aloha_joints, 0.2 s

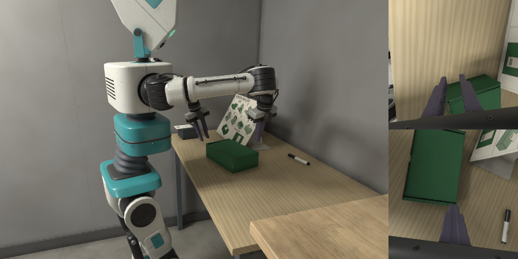R joints 98 34 -109 82 108 -60 -49, 561 -123 936, 10 30 -95, 99 1 11, 0. L joints 104 46 -125 120 -110 55 -10, 441 179 873, 26 -9 -96, 97 0 26, 28. Torso joints 391. Base. Camera -235 -1009 1342, 44 85 -29, 89 -46 -2
[1.807, 0.798, -2.184, 2.096, -1.925, 0.957, -0.173, 0.22, 1.714, 0.585, -1.904, 1.429, 1.880, -1.051, -0.850, 0.00, 0.391, 0.000, 0.000, 0.000]

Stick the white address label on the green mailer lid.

[1.722, 0.834, -2.186, 2.048, -2.170, 0.948, -0.135, 0.22, 1.789, 0.701, -1.959, 1.602, 1.785, -1.069, -0.768, 0.00, 0.391, 0.000, 0.000, 0.000]
